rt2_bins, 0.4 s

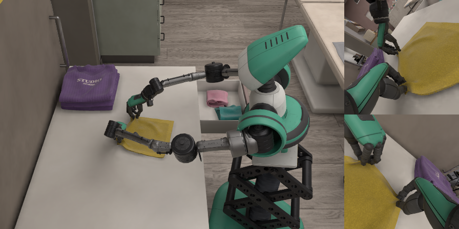R 679 -42 827, 4 0 -100, 98 18 4, 1, tips 15 36 125, 21 51 125, 9 53 127, -13 47 121, -28 49 110. L 693 126 821, 16 -7 -98, -7 99 -9, 1, tips 16 -38 124, 21 -53 126, 4 -56 125, -13 -47 122, -28 -49 109. Base. Camera 134 1310 2139, 19 -72 -67, -97 -26 1

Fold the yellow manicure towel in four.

0 128 128 128 128 128 128 255 128 128 128 128 128 128 128 128 128 128 128 128 128 128 128 130 132 127 128 127 133 146 124 176 145 130 89 136 128 104 132 128 107 128 127 108 128 128 128 128
